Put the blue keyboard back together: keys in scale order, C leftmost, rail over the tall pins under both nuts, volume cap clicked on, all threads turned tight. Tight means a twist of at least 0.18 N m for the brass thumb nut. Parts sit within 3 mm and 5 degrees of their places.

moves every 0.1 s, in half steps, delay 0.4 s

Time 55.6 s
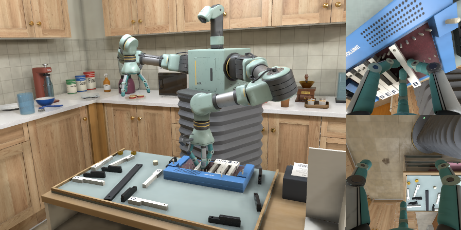C514 R447557629500600500555500417142t500418647i571541647m429541647e436515696 L523615520499600506410496544016t500518646i513492645m488492645e584535486

Lt500501500i501500500m498499500
Li502500501m497499501
Li502499501m497499501
Lm497499501
L502496501m496499501
hold
Lm496499501
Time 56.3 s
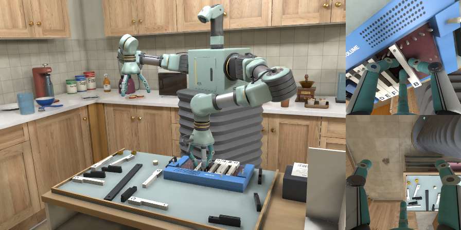C514 R447557629500600500555500417142t500418647i571541647m429541647e436515696 L523615520498600505410496544023t500521647i517490646m485490646e584535486

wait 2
Lm497498501
L500486500t500502500i502499500m495497500
L496460499
L473438492t500502500
L437430481498498500500m500500501
L399442468498496499500i501500500m502501500
L372462458495496497500m502501500e386474506
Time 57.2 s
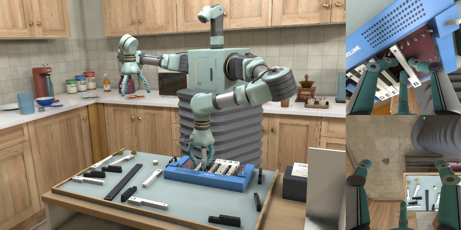C514 R447557629500600500555500417142t500418647i571541647m429541647e436515696 L523614520499600505410496544028t500522647i518489646m480489646e584535486

L358480453495496497500e374482515
L356492452494496500500e370490523
L358502451494496500500e370500531
L360514453494496500500
L381532460496496499500
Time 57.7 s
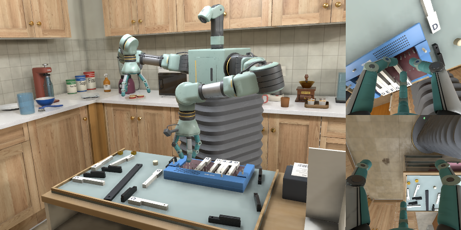C514 R447557629500600500555500417142t500418647i571541647m429541647e436515696 L507604514499600504409498542031t500523647i520489646m479488647e574529486

L418550471
L457550484
L486536493
hold
L502502500499500502500
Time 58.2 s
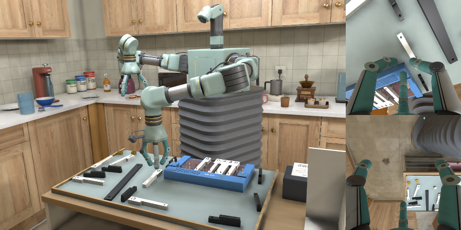C514 R447557629500600500555500417142t500418647i571541647m429541647e436515696 L479606504501600501408501540031t500523647i520489646m479488647e548529492

hold
L502498501
hold
L502500501
L504508501
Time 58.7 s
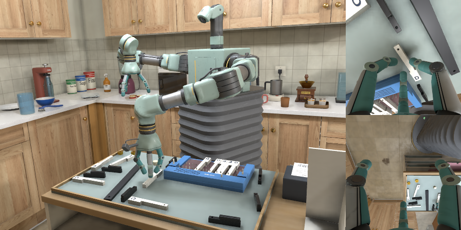C514 R447557629500600500555500417142t500418647i571541647m429541647e436515697 L475612503500600500408500539031t500523647i520489646m479488647e542533495

L504518501
L504528501
L502532501
L502530501
L502522500
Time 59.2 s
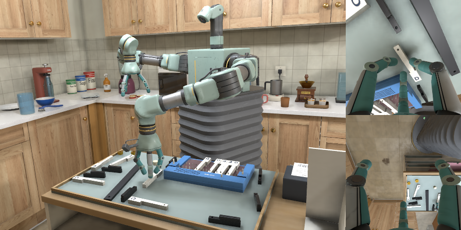C514 R447557629500600500555500417142t500418647i571541647m429541647e436515697 L475613503500600500408500539031t500523647i520489646m479488647e542534495

L502512501
L502504501
L502500501
Lt500497500i498501500m503502500
Lt500495500i497502500m504502500
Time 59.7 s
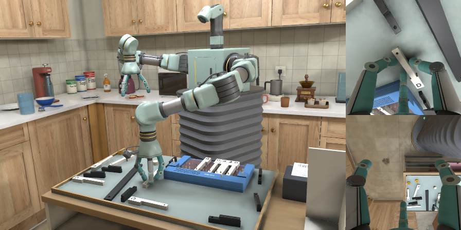C514 R447557629500600500555500417142t500418647i571541647m429541647e436515696 L475619503500600500408500539031t500523647i520489646m479488647e542537495

Lt500495500m504502500
Li496502500m504502500
Lt500498499i497501499m503502499
Lt500496498i495503498m505503497
hold
Lt500495498m505503498
